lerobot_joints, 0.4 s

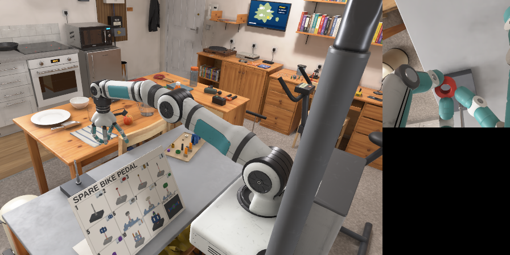R joints -2 68 35 0 75 -108, 817 27 1067, 4 0 -100, -34 94 -2, 21, tips 0 -18 147, 93 -30 143, 11 15 147, -11 15 146, -93 -31 143. Torso joints 810. Base. Camera -113 618 1721, 53 -71 -47, -78 -63 7
{"j1.pos": -2.0, "j2.pos": 68.2, "j3.pos": 34.5, "j4.pos": -0.1, "j5.pos": 75.0, "j6.pos": -108.0, "grip.pos": 13, "thumb_x.pos": 0.0, "thumb_y.pos": -18.4, "thumb_z.pos": 147.0, "index_x.pos": 93.3, "index_y.pos": -30.4, "index_z.pos": 143.4, "middle_x.pos": 11.0, "middle_y.pos": 14.8, "middle_z.pos": 146.6, "ring_x.pos": -10.9, "ring_y.pos": 15.3, "ring_z.pos": 146.0, "little_x.pos": -93.2, "little_y.pos": -30.6, "little_z.pos": 143.3, "t1.pos": 810.1, "forward.pos": 0.0, "left.pos": 0.0, "turn_left.pos": 0.0}

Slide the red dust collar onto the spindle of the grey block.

{"j1.pos": -1.9, "j2.pos": 68.2, "j3.pos": 34.5, "j4.pos": -0.1, "j5.pos": 75.0, "j6.pos": -108.1, "grip.pos": 4, "thumb_x.pos": 0.0, "thumb_y.pos": -12.8, "thumb_z.pos": 144.5, "index_x.pos": 93.2, "index_y.pos": -30.3, "index_z.pos": 143.5, "middle_x.pos": 7.4, "middle_y.pos": 11.2, "middle_z.pos": 144.6, "ring_x.pos": -7.5, "ring_y.pos": 11.8, "ring_z.pos": 143.6, "little_x.pos": -93.1, "little_y.pos": -30.7, "little_z.pos": 143.4, "t1.pos": 810.1, "forward.pos": 3.6, "left.pos": 94.4, "turn_left.pos": 0.0}
